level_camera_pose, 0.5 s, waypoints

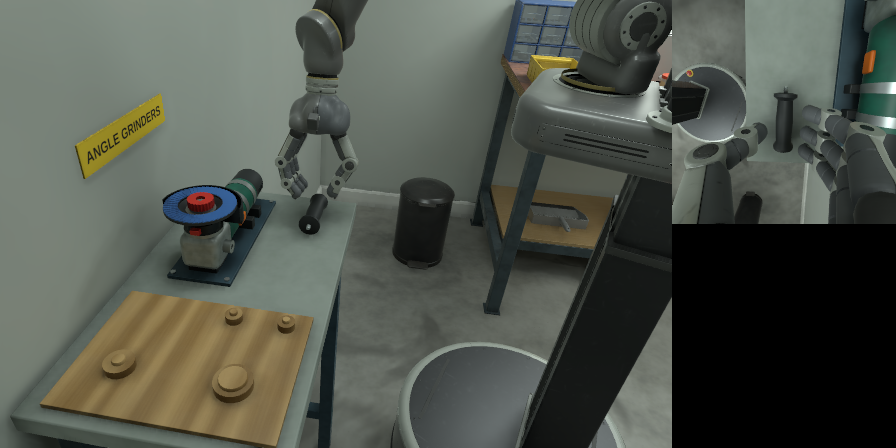R -21 430 823, -3 98 -19, -99 0 17, 44, tips 0 -35 176, 30 32 178, 0 32 178, -30 32 178. Camera 512, 2 53 85, 100 -4 0
R495608456497598481401500517044t500500500i500500500m500500500r500500500

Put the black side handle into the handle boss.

R494620456497598481401500516044r500501500
